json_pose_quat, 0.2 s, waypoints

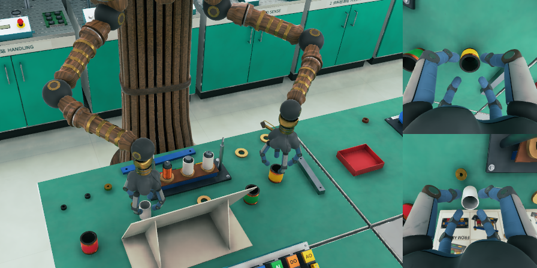R 756 -243 80, 0 0 -100, 64 77 0, 61, tips 0 -40 178, 40 0 179, 0 40 179, -40 0 179. L 694 350 99, 0 0 -100, -97 26 0, 74, tips 0 47 179, 47 0 179, 0 -47 179, -47 0 179. Base. Camera 1941 -467 1478, -71 26 -65, 30 95 6
{"right": {"position": [0.756, -0.243, 0.080], "rotation": [0.001, -0.340, -0.940, 0.000], "gripper": 0.061, "thumb": [0.000, -0.040, 0.178], "index": [0.040, 0.000, 0.179], "middle": [0.000, 0.040, 0.179], "ring": [-0.040, 0.000, 0.179]}, "left": {"position": [0.694, 0.350, 0.099], "rotation": [0.002, -0.610, 0.793, -0.001], "gripper": 0.074, "thumb": [0.000, 0.047, 0.179], "index": [0.047, 0.000, 0.179], "middle": [0.000, -0.047, 0.179], "ring": [-0.047, 0.000, 0.179]}, "base": [0.000, 0.000, 0.000]}

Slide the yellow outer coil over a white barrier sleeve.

{"right": {"position": [0.756, -0.242, 0.064], "rotation": [0.000, -0.340, -0.941, 0.000], "gripper": 0.047, "thumb": [0.000, -0.032, 0.179], "index": [0.031, 0.000, 0.179], "middle": [0.000, 0.031, 0.179], "ring": [-0.031, 0.000, 0.179]}}
